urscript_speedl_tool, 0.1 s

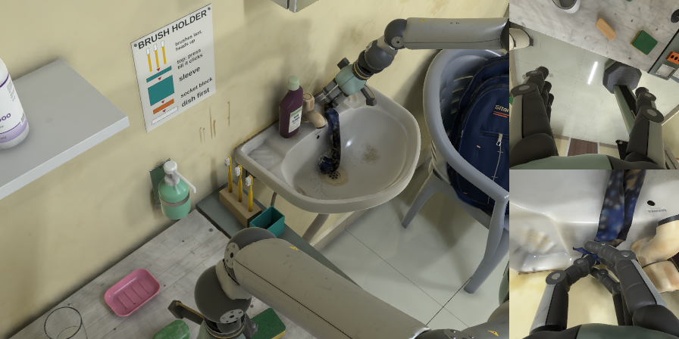R 241 1128 1276, -41 87 26, -67 -9 -74, 0, tips 0 -6 144, 23 -4 144, 0 11 149, -23 -5 144. L -31 921 385, 0 100 0, 53 0 85, 126, tips 0 76 145, 23 -74 147, 0 -74 147, -23 -74 147. Base. Camera 1259, 1 75 66, 100 -1 0

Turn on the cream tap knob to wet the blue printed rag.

speedl(in_tool([0.159, 0.053, -0.087, 0.16, 0.60, 0.01]), a=5) # right
rq_move(255) # right
set_thumb([0.000, -0.010, 0.005]) # right
set_index([0.000, 0.000, 0.000]) # right
set_middle([0.000, 0.000, 0.000]) # right
set_ring([0.000, 0.010, 0.005]) # right
speedl(in_tool([-0.004, -0.002, -0.001, 0.00, 0.00, 0.00]), a=5) # left
rq_move(0) # left
set_thumb([0.000, 0.000, 0.000]) # left
set_index([0.000, 0.000, 0.000]) # left
set_middle([0.000, 0.000, 0.000]) # left
set_ring([0.000, 0.000, 0.000]) # left
set_base([0.000, 0.000, 0.00])
